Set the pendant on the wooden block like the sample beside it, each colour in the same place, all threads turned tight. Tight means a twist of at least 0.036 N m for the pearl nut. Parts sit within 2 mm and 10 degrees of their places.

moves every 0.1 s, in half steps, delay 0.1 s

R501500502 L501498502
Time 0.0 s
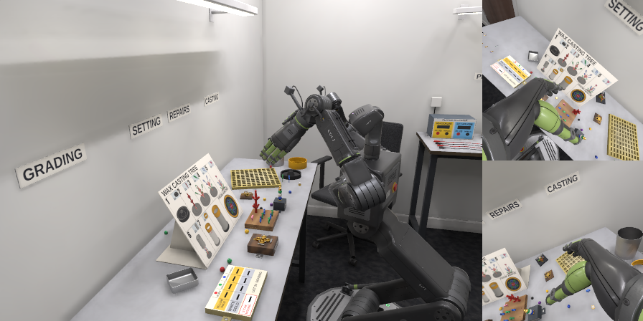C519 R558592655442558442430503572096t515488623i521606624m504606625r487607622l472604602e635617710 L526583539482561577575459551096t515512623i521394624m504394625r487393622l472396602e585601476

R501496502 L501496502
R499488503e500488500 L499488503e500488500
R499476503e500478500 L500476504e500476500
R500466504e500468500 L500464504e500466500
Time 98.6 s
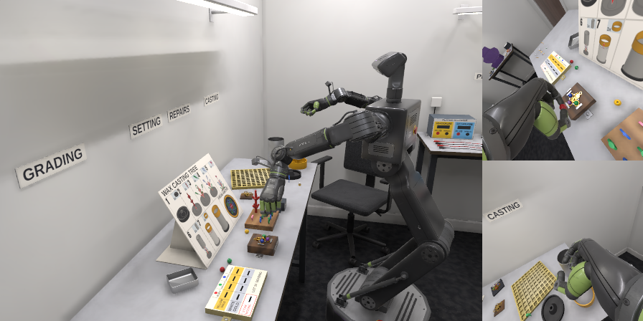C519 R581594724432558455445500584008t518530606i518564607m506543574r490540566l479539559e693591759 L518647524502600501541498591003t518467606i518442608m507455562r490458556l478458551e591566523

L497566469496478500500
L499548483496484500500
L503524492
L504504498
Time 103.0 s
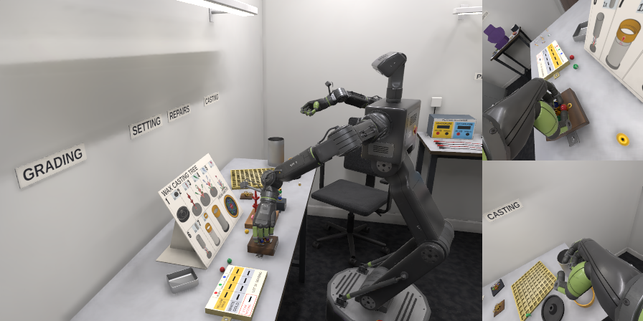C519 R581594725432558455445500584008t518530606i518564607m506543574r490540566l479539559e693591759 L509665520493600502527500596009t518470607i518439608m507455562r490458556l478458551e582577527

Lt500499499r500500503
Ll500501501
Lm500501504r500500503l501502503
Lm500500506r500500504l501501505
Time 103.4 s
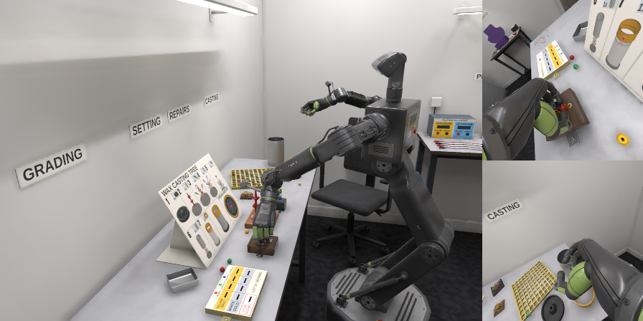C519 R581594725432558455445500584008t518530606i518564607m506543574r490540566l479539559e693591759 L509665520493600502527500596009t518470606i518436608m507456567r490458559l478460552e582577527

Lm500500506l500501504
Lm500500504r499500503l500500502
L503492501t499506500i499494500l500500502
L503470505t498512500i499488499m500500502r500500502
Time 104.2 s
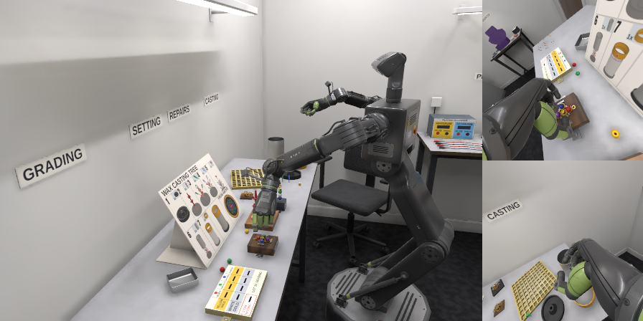C519 R581594725432558455445500584008t518530606i518564607m506543574r490540566l479539559e693591759 L508649525484599504528501596026t516482606i517424607m507456574r490459565l478461559e589569524

L502406552515504546500r500501501l501500501e561462479
L500420566518506553500
L499438584520508559500
L499466599520508557500
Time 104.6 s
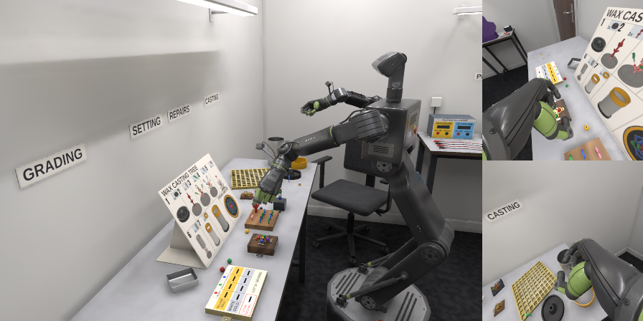C519 R582594724432557455445500584008t518530606i518564607m506543574r490540566l479539559e693591759 L507633537453587514531501595026t516482606i517424607m507456574r490460566l479461560e598563521

L498486606519508551500
L497496609517508541500
L496498601512508532500e459552508
L497498603510508522500e451558514
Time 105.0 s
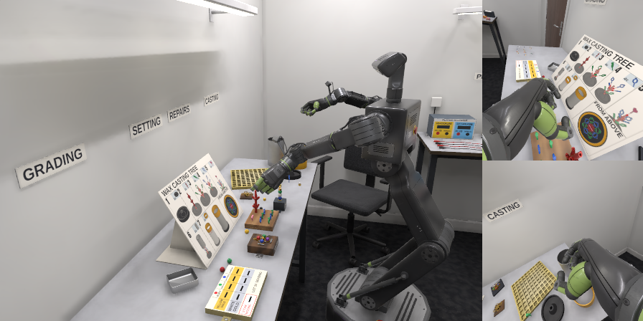C519 R581594725432558455445500584008t518530606i518564607m506543574r490540566l479539559e693591759 L505629563427562529537501593026t516482606i517424607m507456574r490460566l479461560e595571521

L498496606506508513500e442556522
L498496611501510502500
L499498613497510495500
L497498609491508484500
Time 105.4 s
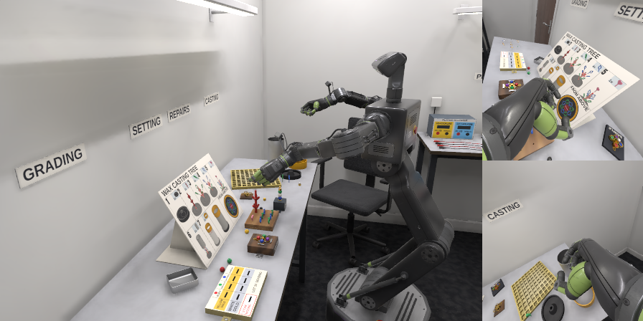C519 R581594724432558455445500584008t518530606i518564607m506543574r490540566l479539559e693591759 L504629583427559534543500590026t516482606i517424607m507456574r490460566l479461560e585580525

L495498610485508472500
L496508607480508461500
L498526602474508453500
L500552586470508448500
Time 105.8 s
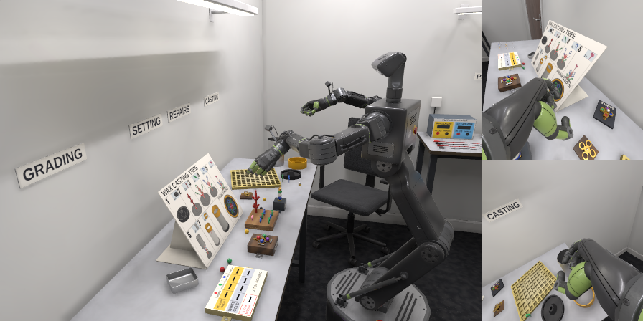C519 R581594725432558455445500584008t518530606i518564607m506543574r490540566l479539559e693591759 L504632606445578530548500588026t516482606i517424607m507456574r490460566l479461560e568589540

L500574568469506446500e443528605
L502588552470504450500e456526601
L500590544473502455500
L501584535478502462500
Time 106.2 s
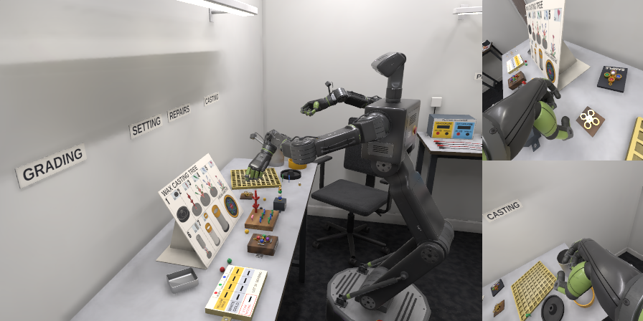C519 R581594725432557455445500584008t518530606i518564607m506543574r490540566l479539559e693590759 L505652621485598509551500586026t516482606i517424607m507456574r490460566l479461560e553598568

L501570526482502471500
L500542515488500483500
L503514505495500494500
hold
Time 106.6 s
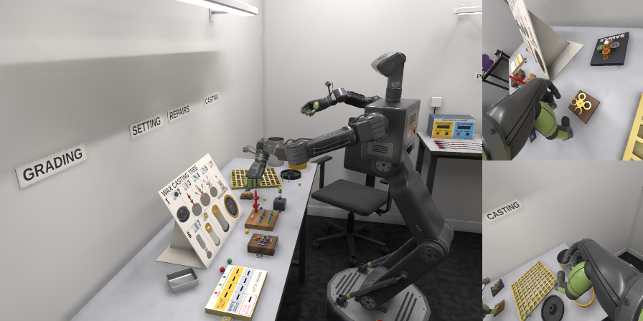C519 R581594725432558455445500584008t518530606i518564607m506543574r490540566l479539559e693591759 L505663625500600500552500585026t516482606i517424607m507456574r490460566l479461560e552603578

hold
hold
hold
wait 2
L500498500
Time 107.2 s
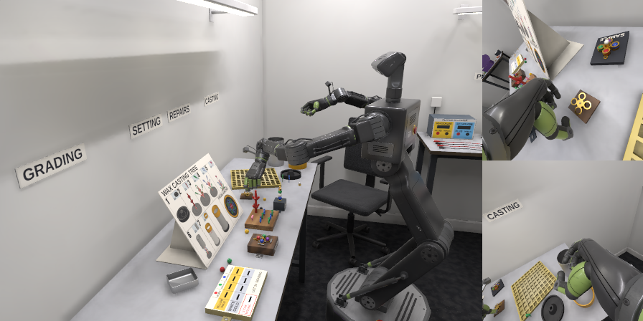C519 R582594725432557455445500584008t518530606i518564607m506543574r490540566l479539559e693591759 L505663625500600500552500585026t516482606i517424607m507456574r490460566l479461560e552603579

L499498498
hold
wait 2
L483512510
L465526520500498500500
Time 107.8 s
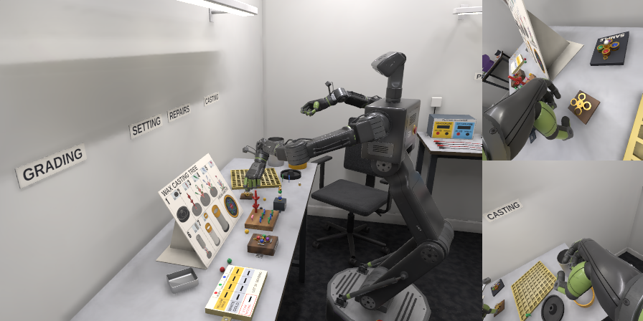C519 R582594725432557455445500584008t518530606i518564607m506543574r490540566l479539559e693591759 L505663625500600500552500585026t516482606i517424607m507456574r490460566l479461560e551603580

L469532519
L481530511501498502500
L495518503
hold
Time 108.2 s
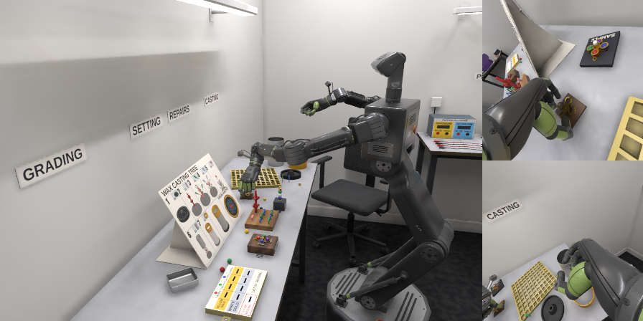C519 R581594725432557455445500584008t518530606i518564607m506543574r490540566l479539559e693591759 L499670628500600500551500586026t516482606i517424607m507456574r490460566l479461560e552606586

L501498497500500500500
hold
hold
L503496501
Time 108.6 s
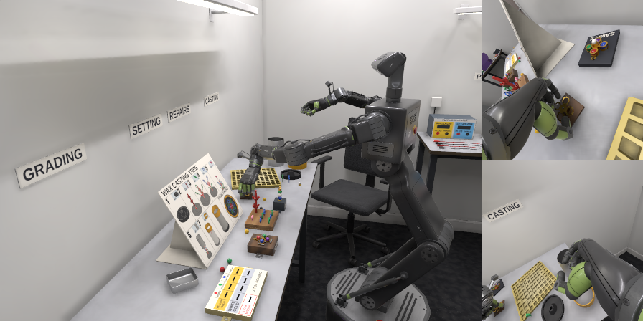C519 R582594725431557455445500584008t518530606i518564607m506543574r490540566l479539559e693590759 L498671628500600500551500586026t516482606i517424607m507456574r490460566l479461560e552606587

hold
hold
hold
L504496498
Lt500495500i500505500
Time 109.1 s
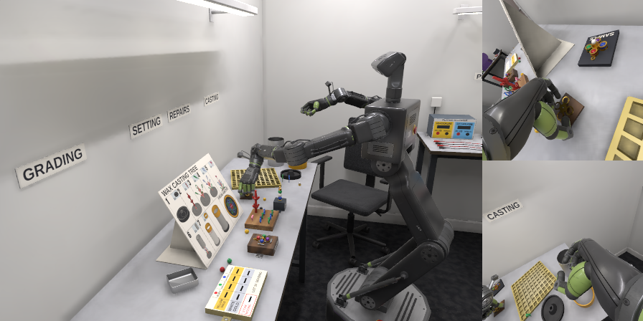C519 R582594725432557455445500584008t518530606i518564607m506543574r490540566l479539559e693591759 L498670628500600500551500586026t516482606i517424607m507456574r490460566l479461560e552606587

hold
hold
Lt501498500i501505501
hold
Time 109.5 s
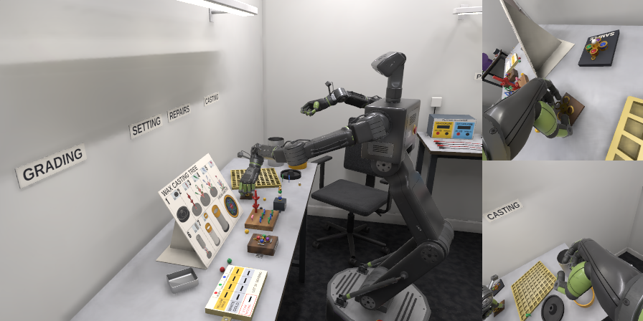C519 R582594725432557455445500584008t518530606i518564607m506543574r490540566l479539559e693591759 L499670628500600500551500586019t516477606i517429607m507456574r490460566l479461560e552606587

Li501505500
Lt500497500i500505500
Li500505500
Lt500501500i501505500
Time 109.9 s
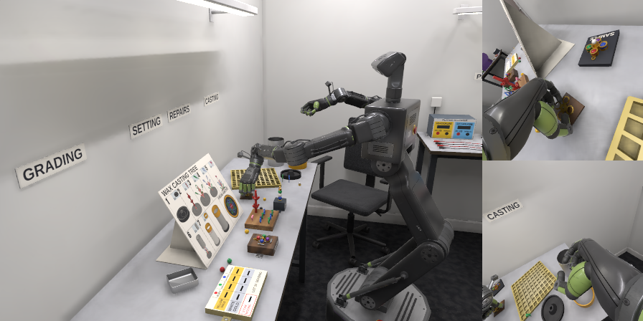C519 R582594725432557455445500584008t518530606i518564607m506543574r490540566l479539559e693591759 L499670628500600500551500586016t517476607i517434608m507456574r490460566l479461560e552606587

Li501506499
Li501506499
Li501506499
Li501506499
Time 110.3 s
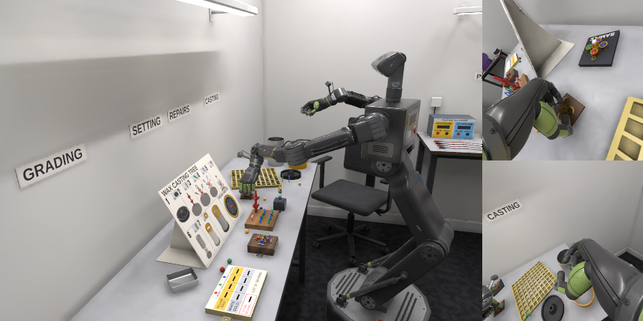C519 R582594725432557455445500584008t518530606i518564607m506543574r490540566l479539559e693591759 L499670628500600500551500586016t517478607i518438609m507456574r490460566l479461560e552606587

Li501506499
Li501507499
hold
Li501507498
Li500508498
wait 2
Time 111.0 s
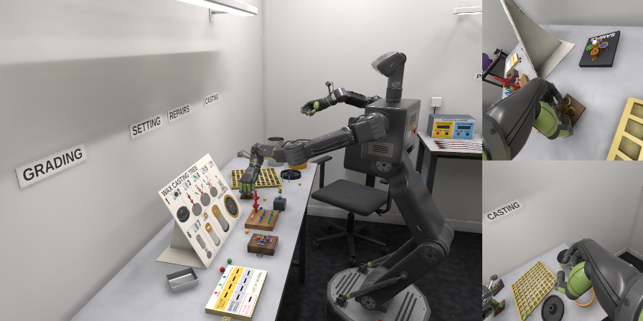C519 R582594725432557455445500584008t518530606i518564607m506543574r490540566l479539559e693591759 L498670628500600500551500586016t517479608i518439610m507456574r490460566l479461560e552606587

L504502500i501508498
hold
Li502509498
hold
Lt500497498i501505496
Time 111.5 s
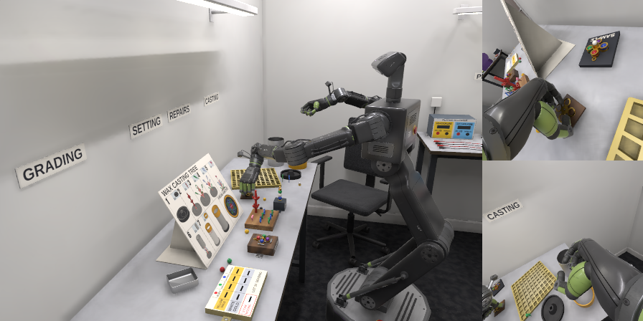C519 R582594725432557455445500584008t518530606i518564607m506543574r490540566l479539559e693591759 L499669628500600500551500586016t517480608i518440611m507456574r490460566l479461560e552606586

Lt500494498i501507495m500500498r500500498l500500498
Lm500500497r500500497
L502498499m500500497l501500497
L502496499m500500497r500500497
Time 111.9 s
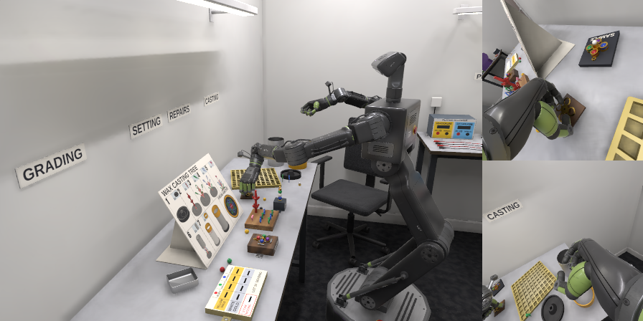C519 R582594725432557455445500584008t518530606i518564607m506543574r490540566l479539559e693591759 L499669628500600500551500586015t518478608i518439610m507456572r490460564l479461558e552606586

L502492499m500500497r500500497l501500498
L501482497
L503462492m500500497r500499498l500499498e495478489
L505442487500502500500
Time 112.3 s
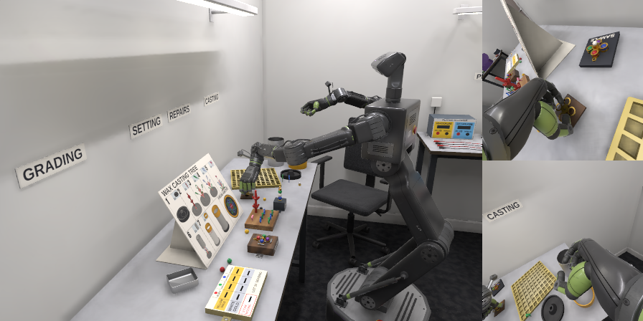C519 R581594725432557455445500584008t518530606i518564607m506543574r490540566l479539559e693591759 L499667628500600500551500586015t518478609i518439610m507456569r490460561l479461556e551604585

L506424475500504500500
L507410464500504500500m500500499r500499498l500500499
L507404457500506500500
L508402455500506500500
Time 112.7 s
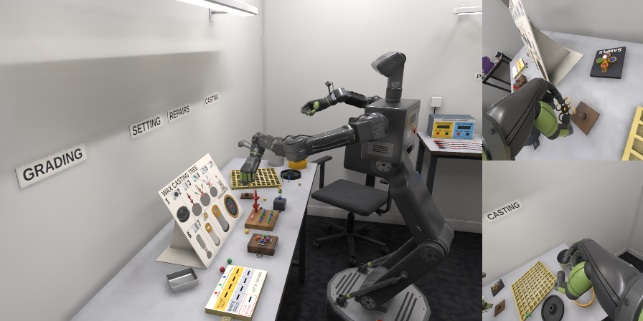C519 R582594725432557455445500584008t518530606i518564607m506543574r490540566l479539559e693591759 L500653623499600500553500585015t518478609i518439610m507456567r490459560l479460554e551598578

L511410447499506498500e510460445
L512422435499508498500e517462433
L514446416500512500500
L517470402500514500500
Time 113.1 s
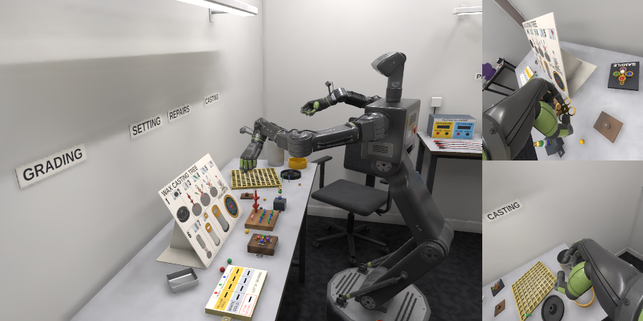C519 R582594725432557455445500584008t518530606i518564607m506543574r490540566l479539559e693591759 L502632609500600500559500581015t518478609i518439610m507456566r490458559l479460554e555589560

L517486398502514499500
L518496395499512498500
L518498395499512498500
L518498395500514500500
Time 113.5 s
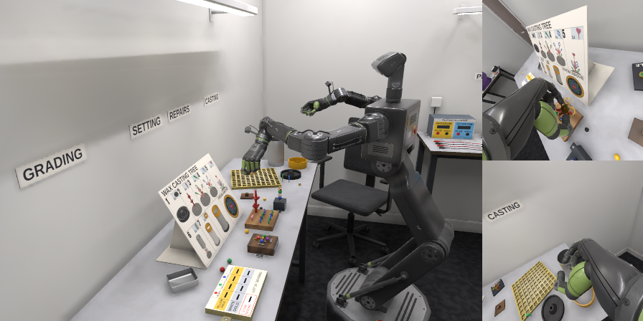C519 R582593724432557455445500584008t518530606i518564607m506543574r490540566l479539559e693591759 L505630587500600500566500575015t518478609i518439610m507456566r490458559l479460554e567586540

L519498397500514500500
L519498397500512500500
L520498396500512500500
L519498397500512500500
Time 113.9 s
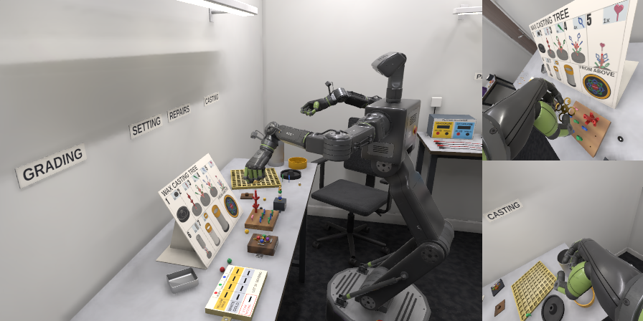C519 R581594724432557455445500584008t518530606i518564607m506543574r490540566l479539559e693591759 L508630564500600500574500568015t518478609i518439610m507456566r490458559l479460554e584581525

L519498397500514500500e577484458
L519498397500514500500e577492462
L520498396502512499500
L519502397500512500500
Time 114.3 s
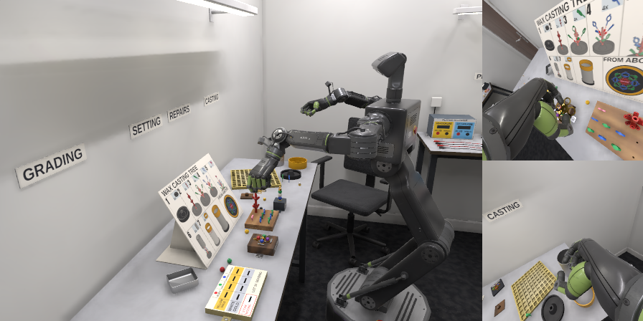C519 R581594725432558455445500584008t518530606i518564607m506543574r490540566l479539559e693591759 L512630544500600500579500561015t518478609i518439610m507456566r490458559l479460554e597579519

L519522401500512500500
L516540411501512502500
L515564427501510502500
L512580444498508501500
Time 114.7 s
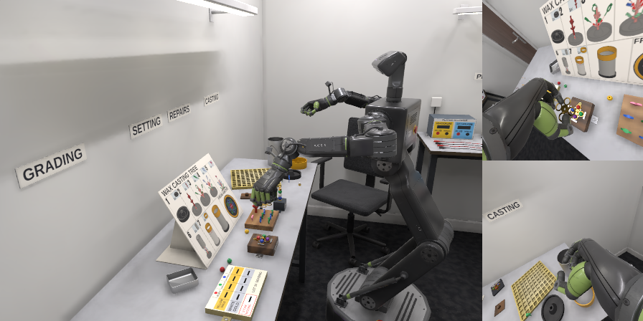C519 R582594724432558455445500584008t518530606i518564607m506543574r490540566l479539559e693590759 L515635523500600501585500553015t518478609i518439610m507456566r490458559l479460554e609577515

L509586458
L507580466500504500500e492514502
L504564476e492518502
L505544487e492514502
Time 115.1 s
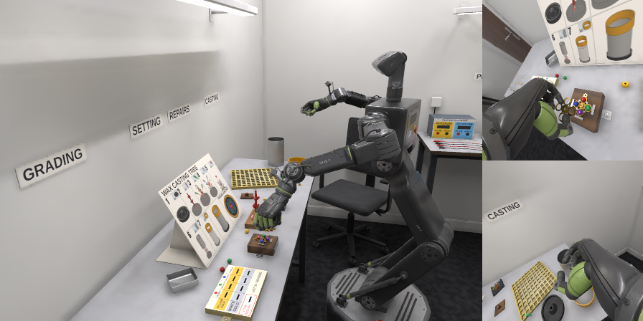C519 R581594725432558455445500584008t518530606i518564607m506543574r490540566l479539559e693591759 L517655512500600501587499549015t518478609i518439610m507456566r490458559l479460554e609580515

L504520494498502501500e492504502
Le498498501
L501498502
hold
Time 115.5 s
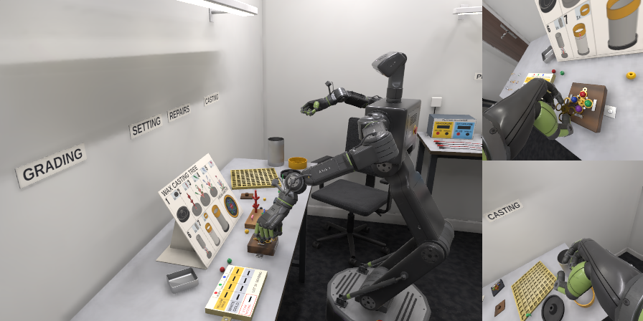C519 R582593724431557455445500584008t518530606i518564607m506543574r490540566l479539559e693591759 L517660510500600500588500548015t518478609i518439610m507456566r490458559l479460554e608580515

hold
hold
hold
L503496501
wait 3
L487498519500502500500
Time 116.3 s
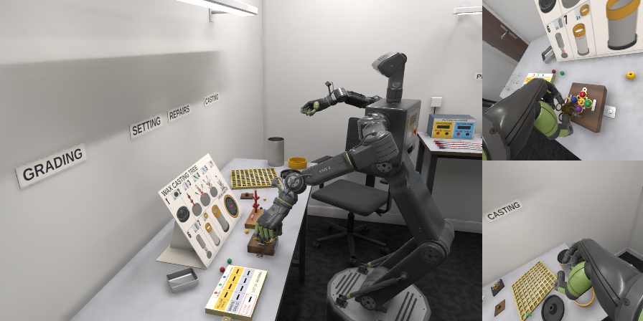C519 R582594724432557455445500584008t518530606i518564607m506543574r490540566l479539559e693591759 L517660511500600500588500548015t518478609i518439610m507456566r490458559l479460554e608580515

L475498536500504500500
L475502536
L485504525499502498500
L495506513
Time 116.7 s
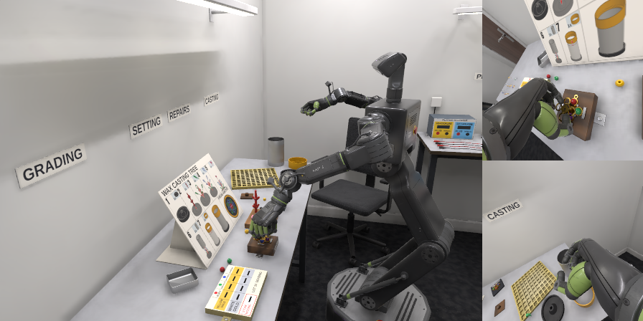C519 R581594725432558455445500584008t518530606i518564607m506543574r490540566l479539559e693591759 L512661517500600500589500546015t518478609i518439610m507456566r490458559l479460554e604581516

L500504504
L502504499
L503504501
hold
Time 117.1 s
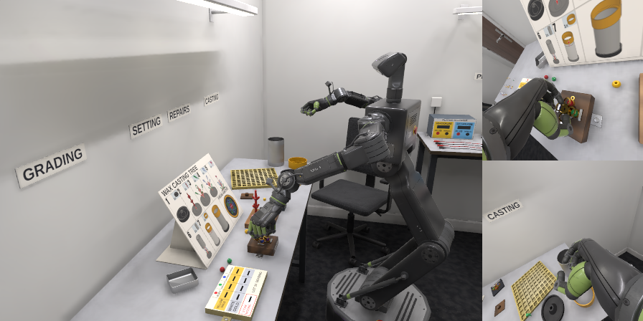C519 R582594725431557455445500584008t518530606i518564607m506543574r490540566l479539559e693591759 L512662518501600500589499546015t518477609i518439610m507456566r490458559l479460554e602581517

hold
hold
L503500501
L503498501
hold
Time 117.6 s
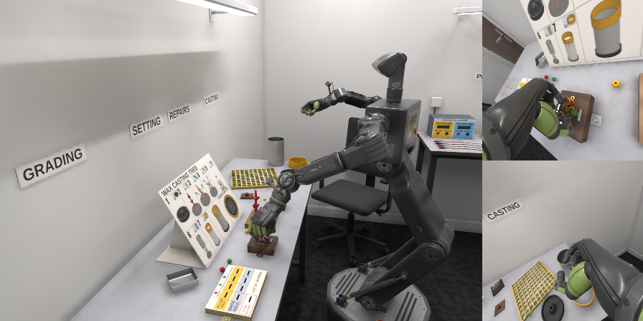C519 R582594724432558455445500584008t518530606i518564607m506543574r490540566l479539559e693591759 L512661518501600500589499546015t518478609i518439610m507456566r490458559l479460554e602581517

L505498502
L505502502
hold
L501500502
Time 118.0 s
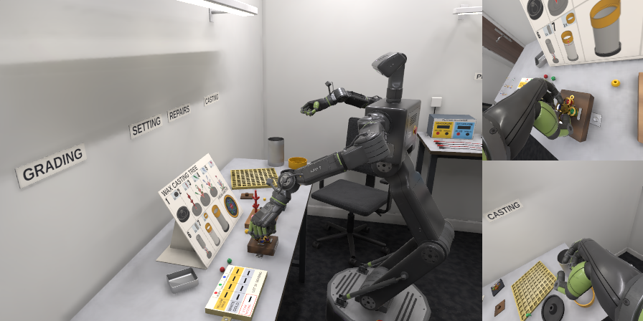C519 R581594724432558455445500584008t518530606i518564607m506543574r490540566l479539559e693591759 L512662518501600500589499546015t518478609i518439610m507456566r490458559l479460554e602581517

hold
hold
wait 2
L502500499
L502502499
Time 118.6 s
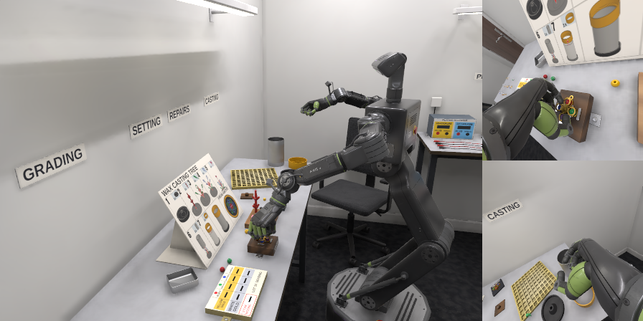C519 R582594724432558455445500584008t518530606i518564607m506543574r490540566l479539559e693591759 L512663518501600500589499546015t518478609i518439610m507456566r490458559l479460554e601581517

L503502501
Lt499497498
L503500501t499499498i500503497m500500502r500500502l500500501
Lt498502498i499493498m500500505r500502503l501501503
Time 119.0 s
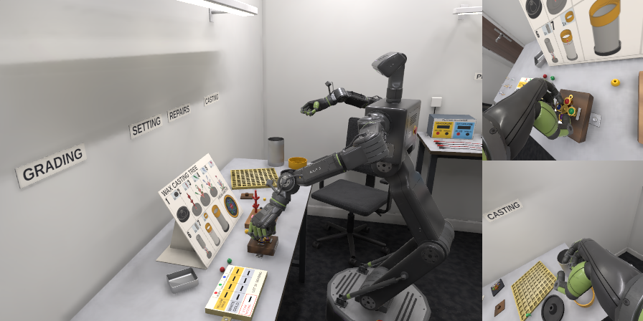C519 R582594725432558455445500584008t518530606i518564607m506543574r490540566l479539559e693591759 L512663518501600500589499546015t518478609i518439610m507456567r490458559l479460554e601581517

Lt498504499i498486498m499500506r500501506l500501505
Lt499505500i498485499m499500506r500501505
Lt500504499i499491499r500499503
Lt500501499m500500502r500500502l500500502
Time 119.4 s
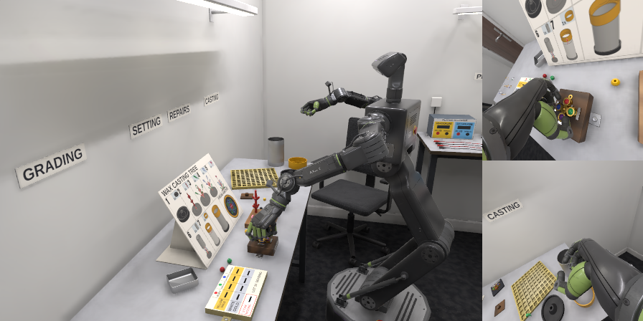C519 R581594724432558455445500584008t518530606i518564607m506543574r490540566l479539559e693591759 L512663518501600500589499546027t516482607i516424608m506456574r490460565l478461559e601581517

L503496501
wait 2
L503472503
L503448507
L509438520
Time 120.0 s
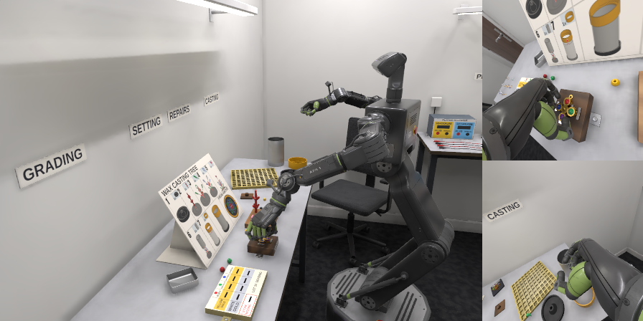C519 R581594724432558455445500584008t518530606i518564607m506543574r490540566l479539559e693591759 L512660518501600500589499546027t516482606i516424607m506456575r490460566l478461560e603580516

L514444531
L510464522
hold
L501498502
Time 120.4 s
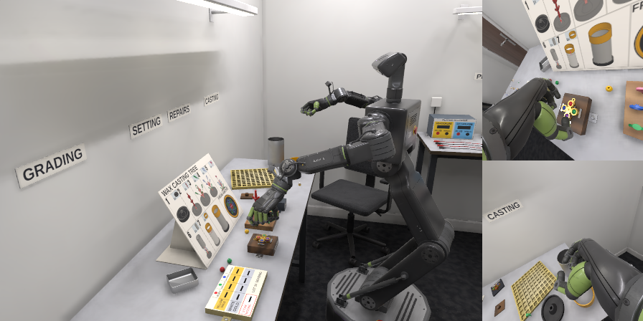C519 R582594725431557455445500584008t518530606i518564607m506543574r490540566l479539559e693591759 L514650522501600500589499546027t516482606i516424607m506456575r490460566l478461560e606579516

hold
hold
hold
L503496503
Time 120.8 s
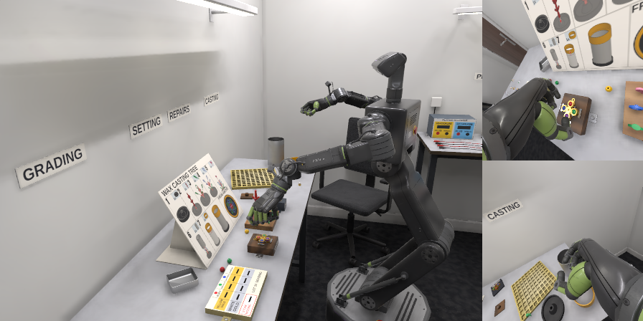C519 R581594724432558455445500584008t518530606i518564607m506543574r490540566l479539559e693591759 L514651522501600500589499546027t516482606i516424607m506456575r490460566l478461560e606579516

L503496503
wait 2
Lt500500501i500499502
Lt501504508i500493510m500499511
Lt503514516i501482517m499487534
